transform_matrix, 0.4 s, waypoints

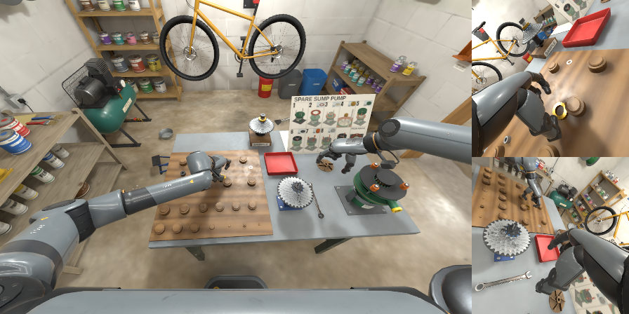R 504 -357 208, 0 -1 -100, 61 80 -1, 50, tips 16 1 124, 28 91 125, 6 44 75, -13 40 66. L 570 69 49, 0 0 -100, -89 45 0, 30, tips 17 -15 108, 27 -78 109, 6 -44 75, -13 -40 67. Base. Head 0 50. Camera 127 0 707, 64 0 -77, 0 -100 0
right matrix: -0.795 0.606 -0.003 0.504 0.606 0.795 -0.008 -0.357 -0.002 -0.008 -1.000 0.208; gripper: 0.050; thumb: 0.016 0.001 0.124; index: 0.028 0.091 0.125; middle: 0.006 0.044 0.075; ring: -0.013 0.040 0.066
left matrix: -0.454 -0.891 0.001 0.570 -0.891 0.454 0.005 0.069 -0.005 0.001 -1.000 0.049; gripper: 0.030; thumb: 0.017 -0.015 0.108; index: 0.027 -0.078 0.109; middle: 0.006 -0.044 0.075; ring: -0.013 -0.040 0.067
base: 0.000 0.000 0.000
head: -0.001 0.880

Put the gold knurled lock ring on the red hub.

right matrix: -0.795 0.607 -0.003 0.504 0.607 0.795 -0.008 -0.357 -0.002 -0.008 -1.000 0.208; thumb: 0.017 0.002 0.124
left matrix: -0.446 -0.895 0.001 0.569 -0.895 0.446 0.005 0.069 -0.005 0.001 -1.000 0.004; index: 0.026 -0.078 0.109; ring: -0.013 -0.040 0.066
head: -0.003 0.880
